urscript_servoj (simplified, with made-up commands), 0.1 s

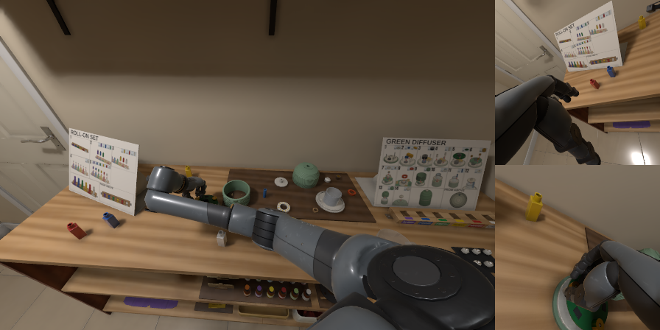R joints 52 6 -47 65 6 -104 101, 652 -43 65, -1 0 -100, 58 -81 0, 17, tips 21 31 123, 25 63 124, 6 65 124, -14 43 56. L joints -6 57 37 135 67 -99 20, 427 428 291, -1 1 -100, -100 0 1, 96, tips 17 13 122, 29 -106 123, 6 -107 125, -18 -107 121. Torso joints 704. Base. Head -25 38. Camera 129 -36 611, 71 -33 -62, -43 -90 0
right: servoj([0.8997, 0.1068, -0.8251, 1.1361, 0.1072, -1.8159, 1.7613])
right: rq_move(211)
right: set_thumb([0.021, 0.031, 0.123])
right: set_index([0.025, 0.063, 0.124])
right: set_middle([0.006, 0.065, 0.124])
right: set_ring([-0.014, 0.043, 0.056])
left: servoj([-0.1006, 0.9949, 0.6453, 2.3521, 1.1623, -1.7354, 0.3443])
left: rq_move(0)
left: set_thumb([0.017, 0.013, 0.122])
left: set_index([0.029, -0.106, 0.123])
left: set_middle([0.006, -0.107, 0.125])
left: set_ring([-0.018, -0.107, 0.121])
set_torso([0.704])
set_base([0.000, 0.000, 0.0000])
set_head([-0.4403, 0.6670])

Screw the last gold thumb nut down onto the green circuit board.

right: servoj([0.9125, 0.1106, -0.8096, 1.1566, 0.1086, -1.8455, 1.7468])
right: rq_move(207)
right: set_thumb([0.019, 0.030, 0.123])
right: set_index([0.025, 0.065, 0.124])
right: set_middle([0.006, 0.064, 0.125])
right: set_ring([-0.014, 0.042, 0.061])
left: servoj([-0.1012, 0.9944, 0.6442, 2.3515, 1.1613, -1.7343, 0.3436])
set_head([-0.4379, 0.6670])
